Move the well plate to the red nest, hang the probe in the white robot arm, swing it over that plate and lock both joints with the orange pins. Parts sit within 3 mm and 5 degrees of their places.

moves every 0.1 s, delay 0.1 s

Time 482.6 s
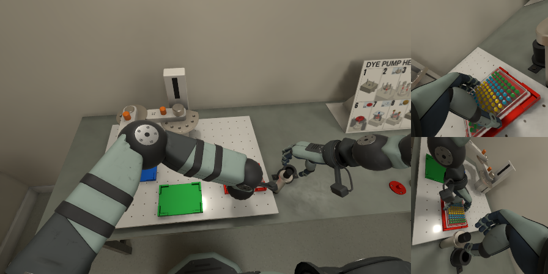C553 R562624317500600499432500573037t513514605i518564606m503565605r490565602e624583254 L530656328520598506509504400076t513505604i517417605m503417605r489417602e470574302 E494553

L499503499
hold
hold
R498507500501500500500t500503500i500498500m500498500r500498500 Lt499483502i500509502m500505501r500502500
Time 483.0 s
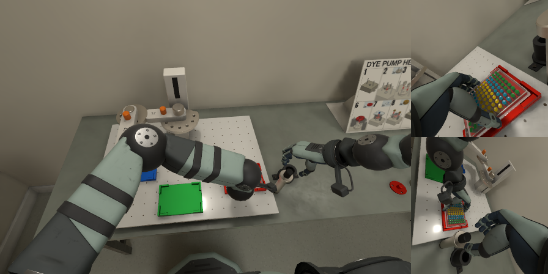C553 R562624317500600499432500573037t513514605i518564606m503565605r490565602e624583254 L530657328520598506509505401076t513505604i517417605m503417605r489417602e470576302 E494553

R497514501t500506500i500495500m500495500r500495500e500498498 Lt500494501i500503501m500502500r500501500
R497517500501501500500i500494500r500495500e501496495 Lt500501500i500499500m500499500r500499500
R498515500t500506500i500494500m500495500r500495500
R499513499t500505500i500494500m500495500r500495500 Lm500499500r500499500
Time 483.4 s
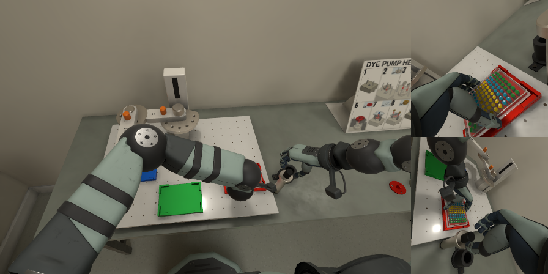C553 R562629317500600500432500573029t513519605i518560606m503561605r490561602e624582253 L530658328520598507509505401078t513507604i517416605m503416605r489416602e470576302 E494553

R499511499t500505500i500494500m500495500r500495500 Lt500500501i500499500m500499500r500499500
R499507499t500505500i500494500m500495500r500495500 Lt500502500i500497500m500497500r500497500
Rt500506500i500494500m500495500r500495500 Lt500503499i500495499m500495500r500495500
Rt500501499i500499499m500495500r500495500
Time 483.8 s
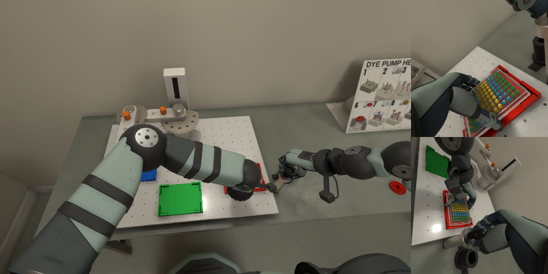C553 R562634318500600501432499573018t513524605i518554606m504555605r490556602e624583252 L530658328520598506509505401081t512509604i518414605m503414605r489414602e470576302 E494553

Rt500500499m500495500r500495500 Li500499500m500498500
Rt500509497i500494498m500499499r500493500
Rt501519495i499489498m500498499 Lt500499500
Rt502522493i499488497m500497498 Lt500499500
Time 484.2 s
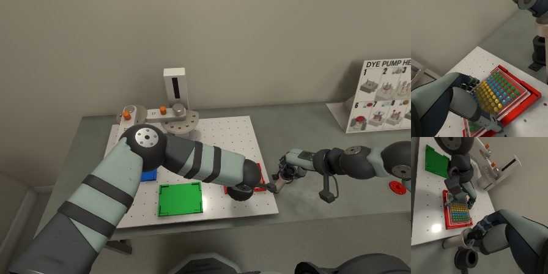C553 R562634318500600501432499573016t513523605i518552605m503551606r490549602e624583252 L530658328520598506509505401081t512511603i518411604m503410605r489410602e470576302 E494553

Rt502520494
Ri499486495m500494497
hold
Rt502519493
Rt503520493
Rt503521493i500485495
hold
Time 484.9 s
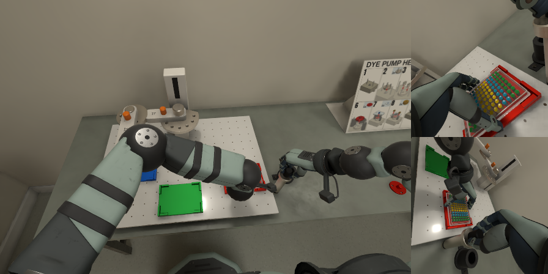C553 R562634318500600501432499573013t512526605i517552606m503552605r490546602e624584252 L530658328520598506509505401081t512510603i518411604m503410605r489410602e470576302 E494553

Rt503521492
Rt502522492i499484494
hold
hold
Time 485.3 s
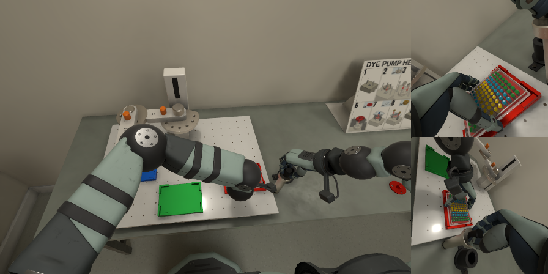C553 R562634318500600501432499574013t512527605i518552606m503552605r490546602e624583252 L530658328520598506509505401081t512510603i518411604m503410605r489410602e470576302 E494553

Rt503522491m501494497
hold
Rt504523491i498483494
Rm501493497
Rt504524490i498483493
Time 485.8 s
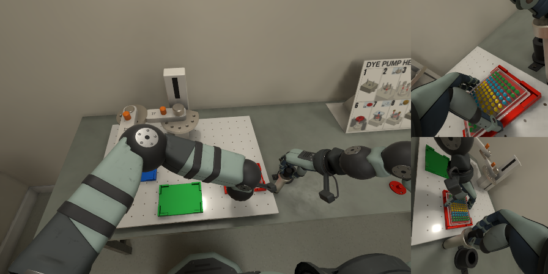C553 R562634318500600501432499573013t512527605i518553606m503552605r490546602e624583252 L530658328520598506509505401081t512510603i518411604m503410605r489410602e470576302 E494553

Ri499482493
hold
hold
R499490498 L499490499
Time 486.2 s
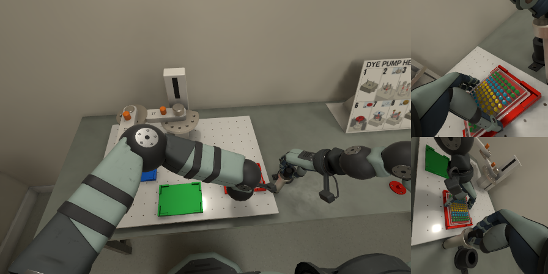C553 R562634318500600501432499573013t513527605i517553606m503552605r490546602e624584252 L530658328520598506509505401081t512510603i518411604m503410605r489410602e470576302 E494553

R499480498 L498480499
R497470499 L493471499500501501500
R495462499 L485466500500502501500
R490454500500499499500 L472467502500503501500
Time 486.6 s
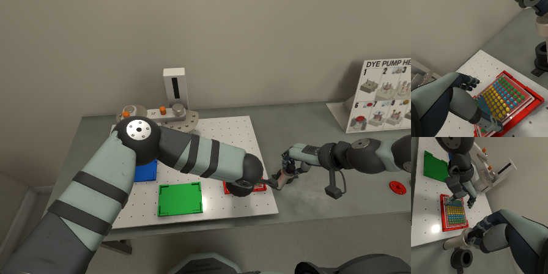C553 R561625317500600501432499573013t513527605i517553606m503552605r490545602e624581253 L529649328519598506508505400081t512510603i518411604m503410605r489410602e468571302 E494553

R482451501500498500500 L460472504500504502500e462468504
R473453503500498500500e493455520 L453475505500505502500
R467457504500497500500e488452522 L451476504500506502500
R459464504500496500500e482450524 L451478504500506502500
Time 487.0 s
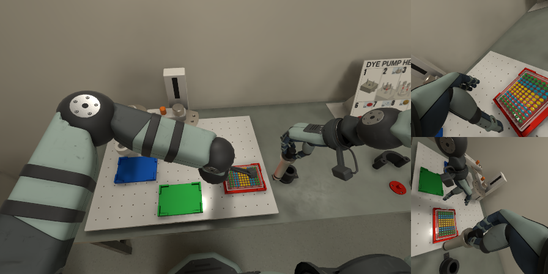C553 R553605319500600501430500572013t513527605i517553606m503552605r490545602e623565260 L511637330517598505501505400081t512510603i518411604m503410605r489410602e452559304 E494553

R455469505501496500500 L451478505500505503500
R452475506500496500500 L452478504500505503500
R451477506500496501500 L452478504501505502500
R450479506500496501500 L451479505501505502500
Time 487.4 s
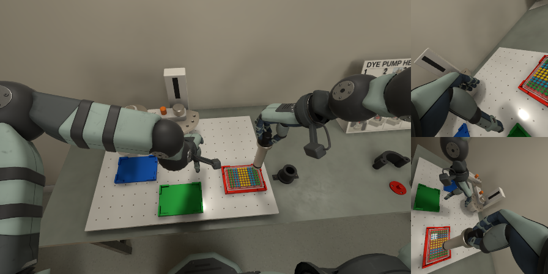C553 R534593321501600500426500567013t513527605i517553606m503552605r490545602e613543271 L491627332514599504493505400081t512510603i518411604m503410605r489410602e428551300 E494553

R449480506501496500500 L451479504500505503500
R449482506501496500500 L450480504500505503500e449501469
R449484505500495501500 L450482504500505503500e450506466
R448486505500495501500 L449483505500506503500
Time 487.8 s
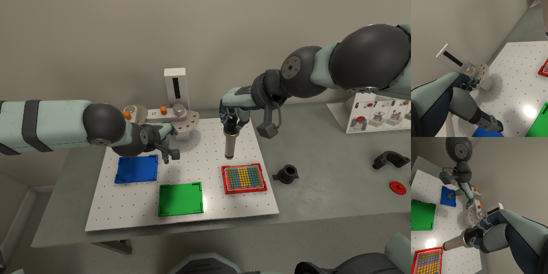C553 R512586324501600501422500562013t513527605i517553606m503552605r490545602e597528280 L470619334511599503486505401081t512510603i518411604m503410605r489410602e405549288 E494553

R448488507501496500500 L450484505500506503500
R448490507501496500500 L449486504500505503500
R449491506500495501500 L449486504500505502500
R449493506500495501500 L449488504500506503500
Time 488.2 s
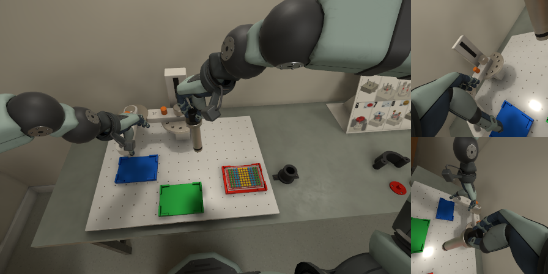C553 R490581328501600501418500557013t513527605i517553606m503552605r490545602e577520288 L448612336507600502477504403081t512510603i518411604m503410605r489410602e389552272 E494553

R449494506501495500500 L450489505500506503500
R448496506501495500500 L450489505500505503500
R448497507500496501500 L449490504500505503500e490510482
R449498507500496501500 L450489504500506503500
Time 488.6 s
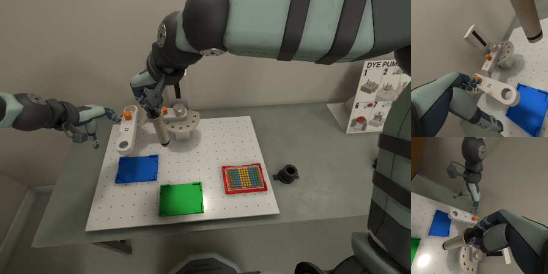C553 R470580331501600501414500551013t513527605i517553606m503552605r490545602e556519293 L429608338505600502470503405081t512510603i518411604m503410605r489410602e380555259 E494553

R450498506501495501500 L451490505500506503500
R452499506501495500500 L453489505500505503500
R456499505500496500500 L457491503500505503500
R467498504500498501500t502524491 L468492502500504502500
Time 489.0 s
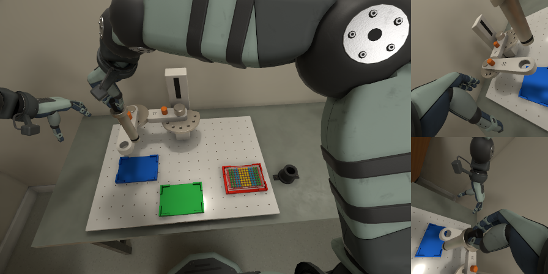C553 R445580334501600500410501544013t513527605i517553606m503552605r490545602e534523293 L404604341501600502461502408081t512510603i518411604m503410605r489410602e378557254 E494553

R480498502501499501500 L481495501500502502500
R493498501501499501500 L494496500
hold
L502499499
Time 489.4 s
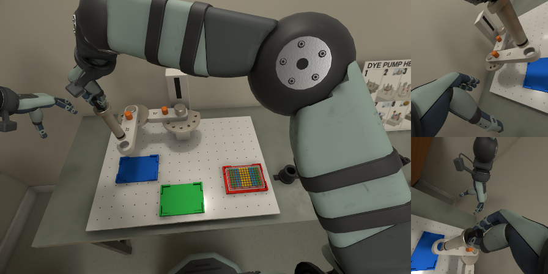C553 R437580335500600501409500542013t512527605i517553606m503552605r490545602e523527292 L397602341499600502458501409081t512510603i518411604m503410605r489410602e379556253 E494553

hold
hold
hold
R502499498 L502499498
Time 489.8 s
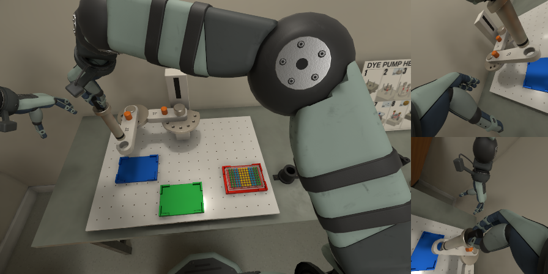C553 R437579336500600501409500542013t512527605i517553606m503552605r490545602e523528292 L396603341499600502458501409081t512510603i518411604m503410605r489410602e379556254 E494553

R504499498 L504499498
hold
L502498499
hold
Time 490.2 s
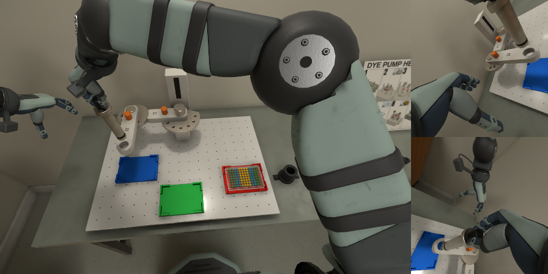C553 R437580335500600501409500542013t512527605i517553606m503552605r490545602e523527292 L397603341499600502458501409081t512510603i518411604m503410605r489410602e378556253 E494553

hold
hold
hold
hold
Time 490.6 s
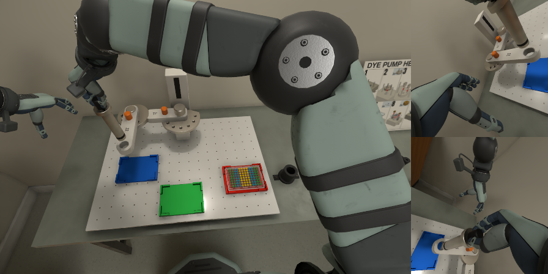C553 R437580335500600501409500542013t512527605i517553606m503552605r490545602e523527292 L397603341499600502458501409081t512510603i518411604m503410605r489410602e379556253 E494553

Rt504524490
hold
hold
hold
hold
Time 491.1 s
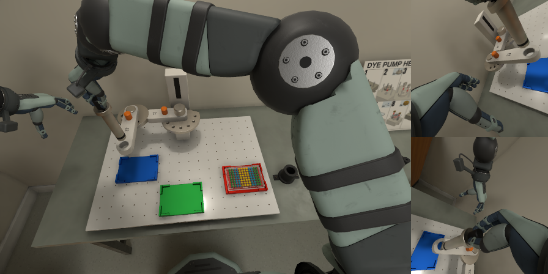C553 R437580335500600501409500542013t512527605i517553606m503552605r490545602e523527292 L397602341499600502458501409081t512510603i518411604m503410605r489410602e379556253 E494553

hold
R502505498499500501500
R503510498499500502500
R503512498499500503500
R503511499e505509510
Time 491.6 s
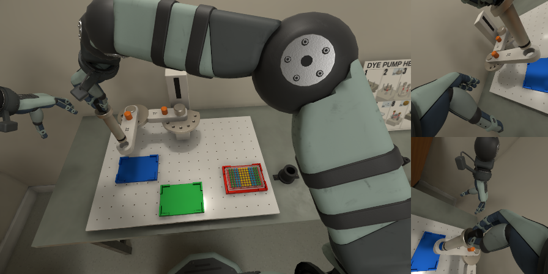C553 R437582335499600500409499542013t513527605i517553606m503552605r490545602e525528294 L397602341499600502458501409081t512510603i518411604m503410605r489410602e379556254 E494553

R503511498
R502511498
R501517499
R501525499
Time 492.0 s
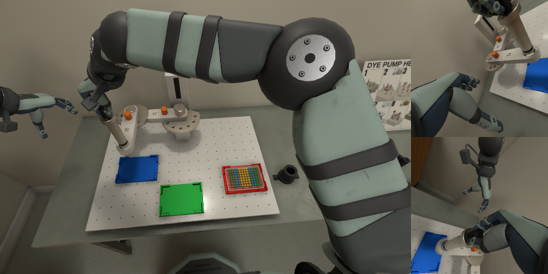C553 R437587335497600499409498542013t513527605i517553606m503552605r490545602e526531297 L397603341499600502458501409081t512510603i518411604m503410605r489410602e378556253 E494553

R502530499
R502532499
R502532499
R501532499
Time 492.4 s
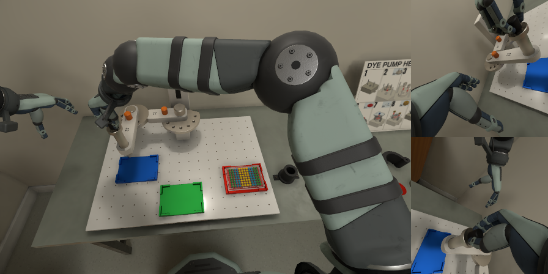C553 R438600335497600499409498542013t513527605i517553606m503552605r490545602e526536300 L397603341499600502458501409081t512510603i518411604m503410605r489410602e379556253 E494553

R501529499
R501525499
R502517499
R502511499i499481493m500494498
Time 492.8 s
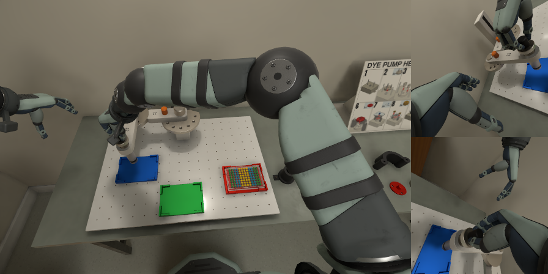C553 R437613335497600499409498542013t513527605i517553606m503552605r490545602e525542303 L397603341499600502458501409081t512510603i518411604m503410605r489410602e379556253 E494553

hold
hold
hold
hold
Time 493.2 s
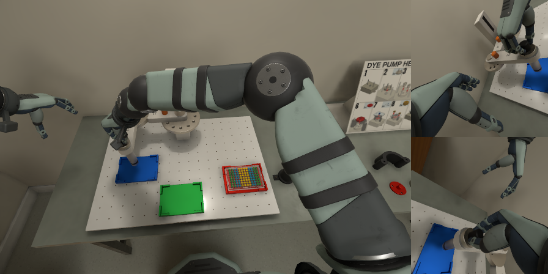C553 R437616335497600499409497542013t513527605i515553606m503552605r490545602e525543304 L397602341499600502458501409081t512510603i518411604m503410605r489410602e378556253 E494553

hold
Rt502523491i502480492
hold
hold
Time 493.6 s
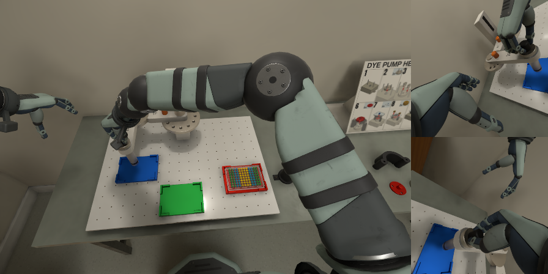C553 R437616335497600499409497542013t513527605i517553606m503552605r490545602e525543304 L397603341499600502458501409081t512510603i518411604m503410605r489410602e379556254 E494553

Ri496483493
R501500499t504521492i495485494 Lt500497501i500503501m500501500r500501500
Rt502510497i497494498m500497499 L503499500500501500500t500491501i500506501m500504500r500504500
Rt501500500i501500500m500499500 L506500502500502500500t500488501i500509501m500507500r500507500
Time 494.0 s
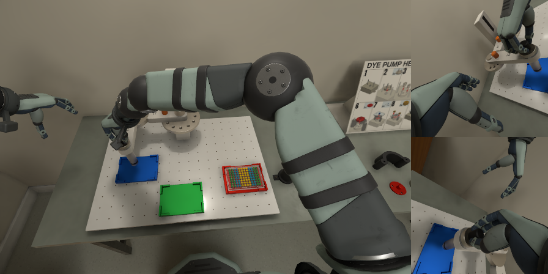C553 R437616335497600499409497542011t510528604i521550606m503553605r490545602e525543304 L397603341499600502458501409081t512510603i518412604m503411605r489410602e379556254 E494553

Rt501499500i501500500m501500500r500501500 L510501504500504500500t500487501i500510500m500510500r500509500
Ri501500500m501501500 L513502506500505500500t500488500i500510500m500511500r500510500
Rt501500500i500501500r500502500 L517502508499507500500t500488500i500510500m500511500r500511500
Rt500499500i500502500m500502500r500503500 L521503510500509500500t500495500i500511500m500511500r500511500
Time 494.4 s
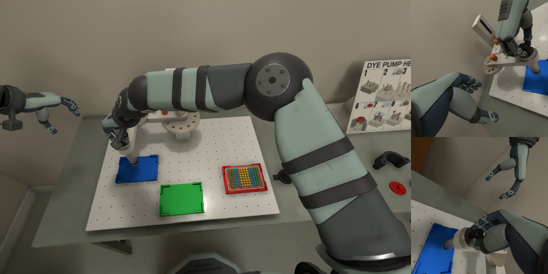C553 R437616335497600499409498542014t510525605i523551606m503554606r490546602e525543304 L400603343499600502454501411060t512495605i517424605m503421605r489420602e380556256 E494553

R502494498t501494499i500507499m500506499r500507500 L524503511500509500500t500495500i500504500m500511500r500511500
R502486499t502490500i499510499m500509500r500511500 L525503512500509499500t500496500i500504500m500505500r500505500
R506478504500501500500t502490500i497511499m500510500r500514500 L525503512500510499500t501500500i500501500r500505500
R511475512501502500500t501493500i497508500m500507500r500510500 L524503512500510500500t501494499i500506499m500501499e512501522
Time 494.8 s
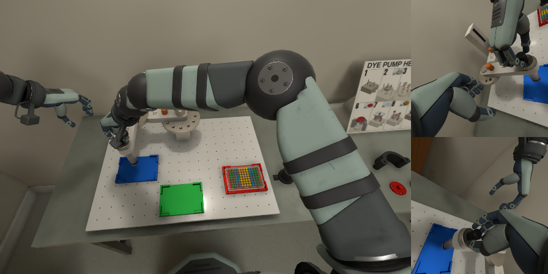C553 R438614335497600499409498542025t511520604i522558605m503560605r490553602e525542303 L410605349500600501442501418042t512487604i517433605m503434605r489433602e383554263 E494553

R520481523501504499500i497504500m500503500r500508500 L525503512500510500500t500499500i500502500m500502500r500502500
R529494533501505498500i498501500m500499500 L526503512500510500500t500495500i500503500m500502500
R533501539502506498500m500499500 L525503513500510500500t499502500i500499500
R534502540502507498500i499500500 L525504513500510500500t500501500m500501500
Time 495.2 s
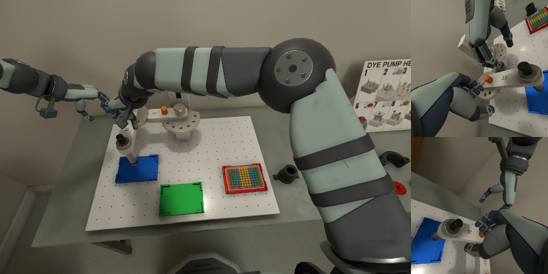C553 R445607345499600501412498547039t512514604i519565605m503566605r490565602e530538304 L420606354500600501430501428036t513484604i517436605m503435605r489435602e389553272 E494553

R533502539502506498500e509511509 L524503512500510499500
R531504538502506498500 L522503510500509499500
R524510535502505498500 L519502508500508500500
R515515530 L515501506500506500500
